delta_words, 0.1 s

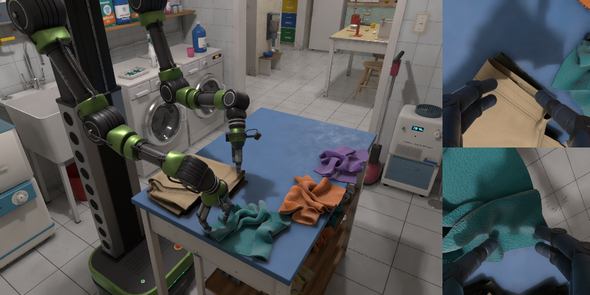R -41 742 786, -1 100 -1, -86 -1 -51, 48, tips 0 -33 146, 12 32 146, -12 32 147. L 40 661 999, 0 100 0, 1 0 -100, 48, tips 0 33 145, 12 -32 147, -12 -32 147. Base. Camera 1638, -2 51 86, 100 3 0

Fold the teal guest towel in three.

R left 1 down 15 near 2t500500500i500500500m500500500 L right 0 open 1t500501500i500500500m500500500 B500500500
